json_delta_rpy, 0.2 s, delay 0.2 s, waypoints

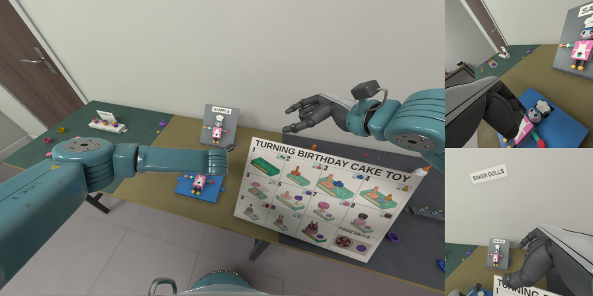R 469 -171 348, 26 72 -64, 94 -34 0, 41, tips 15 8 124, 15 85 126, 6 43 74. L 504 86 69, 21 -9 -97, -47 -88 -2, 0, tips 21 -44 80, 17 -48 125, 7 -43 75. Base. Head 0 48. Camera 139 0 605, 67 0 -74, 0 -100 0

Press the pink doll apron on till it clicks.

{"right": {"position": {"x": -0.1, "y": 0.4, "z": -0.2}, "rotation": {"roll": -0.2, "pitch": 0.2, "yaw": 0.1}, "thumb": {"thumb_x": -0.1, "thumb_y": -0.7, "thumb_z": 0.0}, "index": {"index_x": -0.9, "index_y": 0.1, "index_z": -0.1}, "middle": {"middle_x": 0.0, "middle_y": 0.0, "middle_z": 0.1}}, "left": {"position": {"x": -20.0, "y": 5.8, "z": -6.3}, "rotation": {"roll": -1.2, "pitch": -4.9, "yaw": -15.2}, "thumb": {"thumb_x": 0.1, "thumb_y": -0.8, "thumb_z": 0.5}, "index": {"index_x": 0.3, "index_y": 1.1, "index_z": -0.2}, "middle": {"middle_x": -0.8, "middle_y": -0.3, "middle_z": -0.3}}, "base": {"forward": -0.1, "left": -0.3, "turn_left": 0.0}, "head": {"pan": 0.1, "tilt": 0.0}}
